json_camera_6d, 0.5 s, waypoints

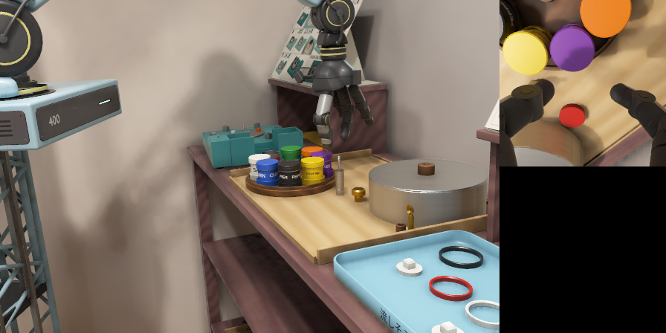R 204 -75 1288, 7 96 26, 58 -26 77, 60, tips 0 -43 176, 30 123 158, 0 40 178, -30 123 158. Camera 402, -7 -96 -26
{"arm": {"position": [0.204, -0.075, 1.288], "rotation": [-0.811, -0.095, 0.577, 0.580, -0.257, 0.773], "gripper": 0.060, "thumb": [0.000, -0.043, 0.176], "index": [0.030, 0.123, 0.158], "middle": [0.000, 0.040, 0.178], "ring": [-0.030, 0.123, 0.158]}}

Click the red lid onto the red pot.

{"arm": {"position": [0.292, -0.006, 1.229], "rotation": [-0.714, -0.125, 0.689, 0.695, -0.244, 0.676], "gripper": 0.061, "thumb": [0.000, -0.043, 0.176], "index": [0.030, 0.124, 0.157], "middle": [0.000, 0.041, 0.178], "ring": [-0.030, 0.125, 0.157]}}
